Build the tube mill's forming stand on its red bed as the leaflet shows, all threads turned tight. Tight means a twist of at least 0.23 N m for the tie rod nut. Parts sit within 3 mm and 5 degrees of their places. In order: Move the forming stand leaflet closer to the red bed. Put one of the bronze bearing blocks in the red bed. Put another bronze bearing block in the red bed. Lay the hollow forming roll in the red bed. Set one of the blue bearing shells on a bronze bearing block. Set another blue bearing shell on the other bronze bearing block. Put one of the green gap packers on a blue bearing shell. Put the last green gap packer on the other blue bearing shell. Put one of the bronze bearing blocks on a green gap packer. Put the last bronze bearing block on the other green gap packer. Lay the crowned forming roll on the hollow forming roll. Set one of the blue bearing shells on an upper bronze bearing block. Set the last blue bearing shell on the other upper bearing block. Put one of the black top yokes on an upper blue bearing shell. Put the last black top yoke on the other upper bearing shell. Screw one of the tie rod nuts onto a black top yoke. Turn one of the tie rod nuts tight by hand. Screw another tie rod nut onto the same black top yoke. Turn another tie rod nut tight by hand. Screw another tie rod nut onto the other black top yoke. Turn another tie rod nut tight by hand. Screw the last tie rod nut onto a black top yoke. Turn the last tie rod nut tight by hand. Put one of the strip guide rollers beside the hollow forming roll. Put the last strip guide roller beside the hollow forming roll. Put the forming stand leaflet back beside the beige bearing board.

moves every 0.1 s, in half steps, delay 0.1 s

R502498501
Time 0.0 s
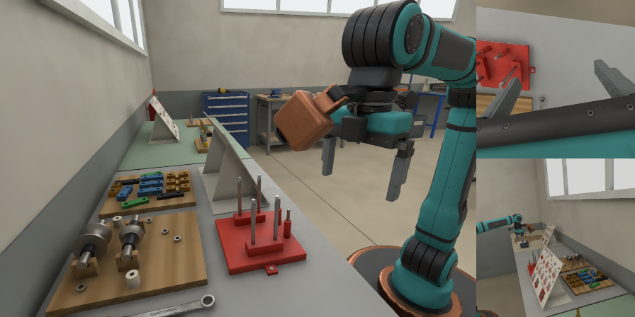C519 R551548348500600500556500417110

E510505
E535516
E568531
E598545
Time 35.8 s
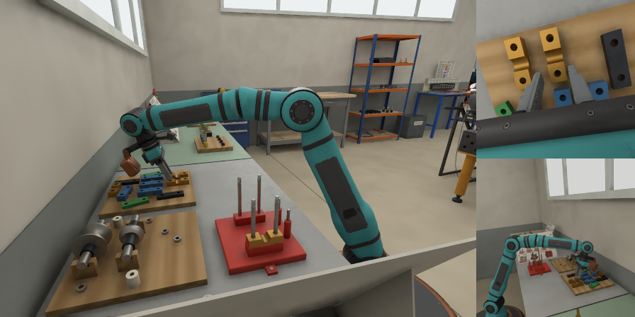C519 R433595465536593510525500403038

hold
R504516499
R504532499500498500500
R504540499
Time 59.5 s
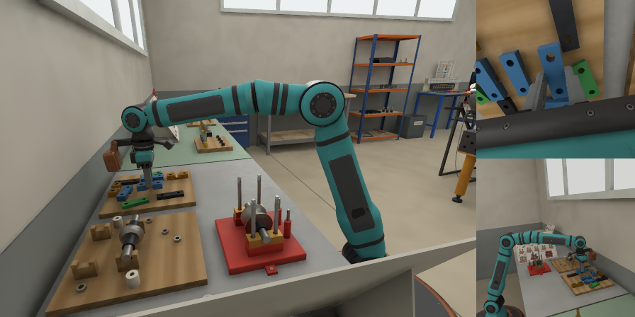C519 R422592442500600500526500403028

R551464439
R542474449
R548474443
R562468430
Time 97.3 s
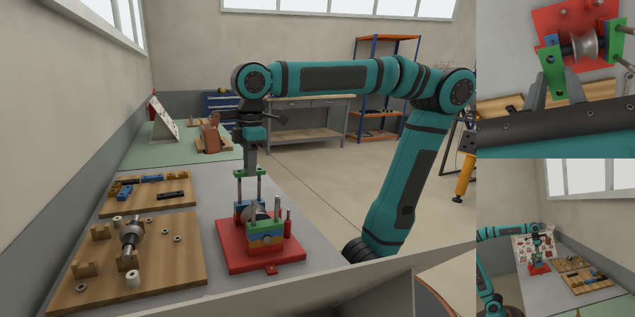C519 R507565401500600500525500403028

hold
hold
R502504501
R502510501
R502518501
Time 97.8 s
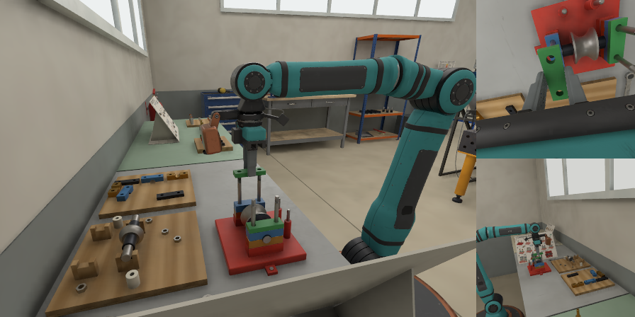C519 R507565402500600500525500403028

R502524501
R504540501
R502556501
R502570501
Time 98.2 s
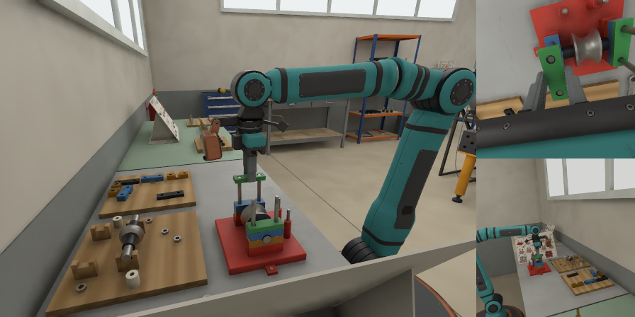C519 R507570402500600500525500403028

R502574501
R504562501
R502542501
R502522501
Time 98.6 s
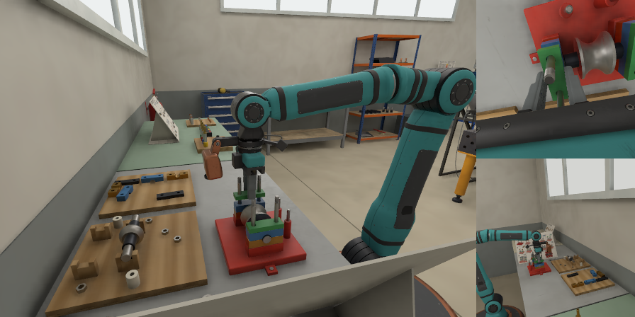C519 R507583402500600500525500403028

hold
hold
hold
R502500501500500500511
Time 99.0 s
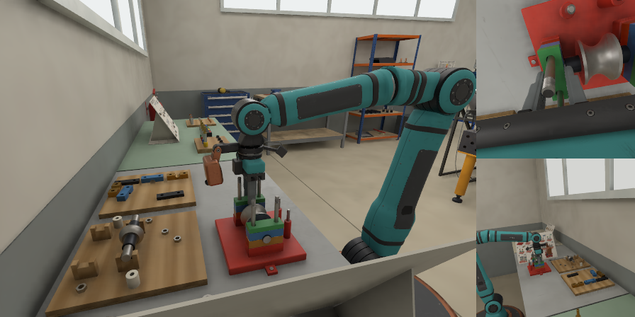C519 R507586402500600500525500403028

hold
hold
hold
R502494501
R502472501
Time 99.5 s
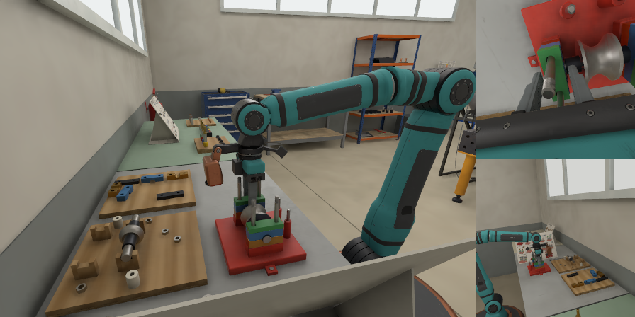C519 R507586402500600500525500403039

R502446501
R502412499
R500392500
R494396509
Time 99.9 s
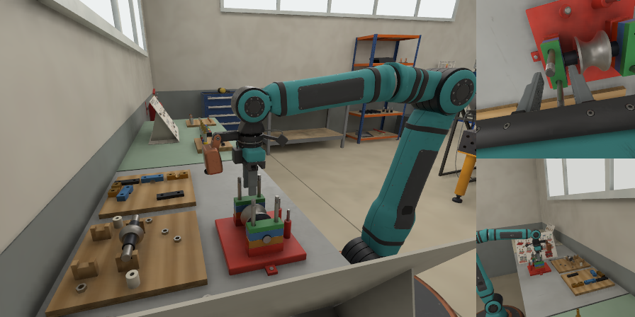C519 R507576402500600500525500403039

R487416517
R479450525
R472476534
R458498551
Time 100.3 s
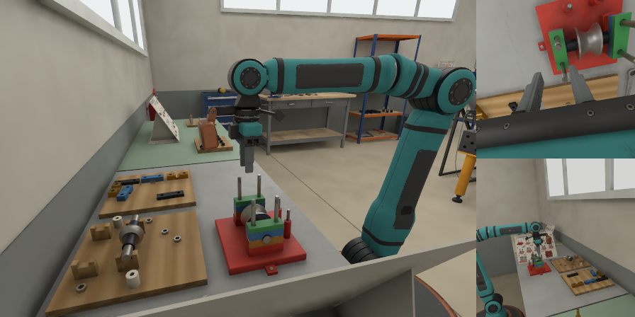C519 R504562405500600500525500403039

R441510567
R428520585
R420526593
R417530596
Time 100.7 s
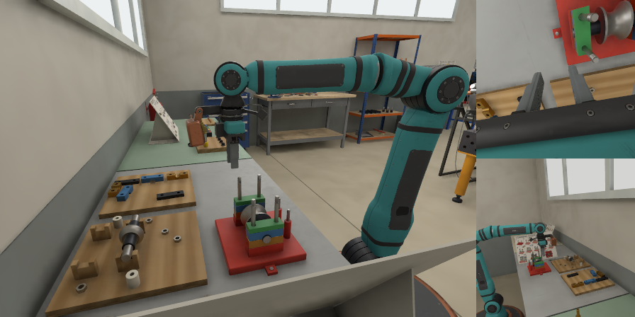C519 R493564417500600499525499403039

R417534594
R417536594
R417536594
R419536595
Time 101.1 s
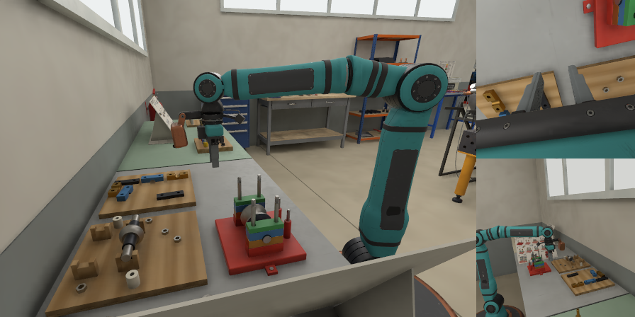C519 R478571433500600499525499403039

R417536594
R418538594
R418538594
R417538594
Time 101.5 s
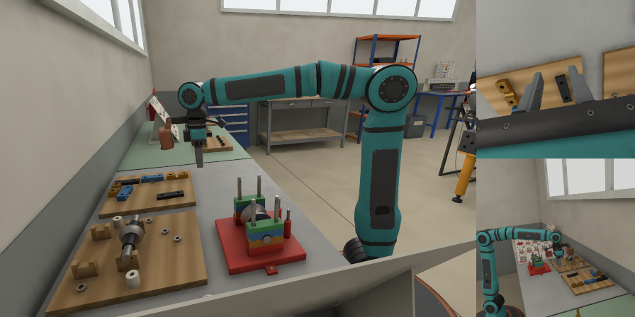C519 R463578450501600499525499403039

R419538595
R418538592
R420538591
R427538582
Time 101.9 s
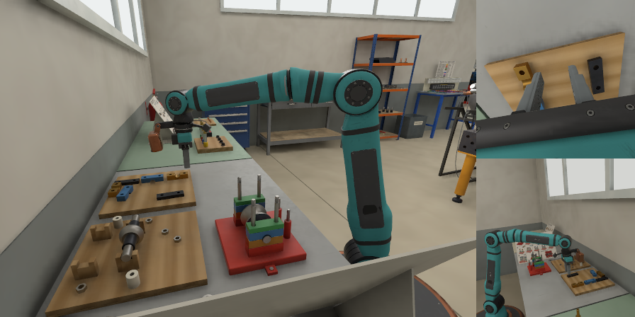C519 R448585467500600499525499403039

R435538574
R452538556
R468536537
R485524517
